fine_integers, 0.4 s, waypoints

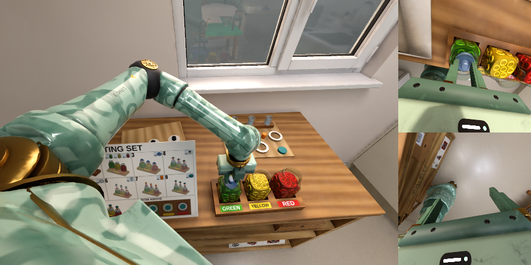R 358 -444 235, 0 0 -100, 0 -100 0, 110. L 393 117 134, 0 -1 -100, 65 -76 1, 27. Base. Head 36 45. Camera 105 48 644, 57 42 -71, 59 -81 0
35786,-44408,23484,31402,45,-5,11000,39347,11666,13427,29376,10869,-52,2660,0,0,0,6306,7868

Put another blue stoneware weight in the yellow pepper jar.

35761,-44394,23496,31401,46,-6,11000,39415,11716,14314,29358,10914,-50,3149,12,-1,-1,6301,7869
